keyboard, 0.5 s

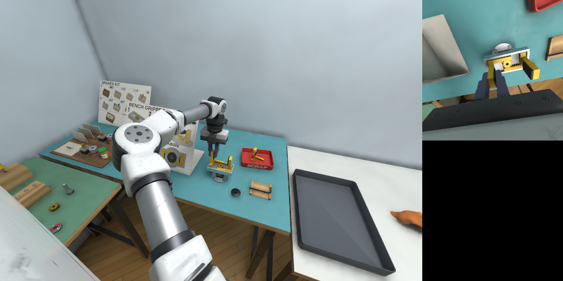R 9 497 548, -4 99 -13, 95 0 -32, 15. Base. Camera 1477, 0 61 79, 100 0 0

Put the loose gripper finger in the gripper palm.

> a1 f6 s6 i5 l2 x15
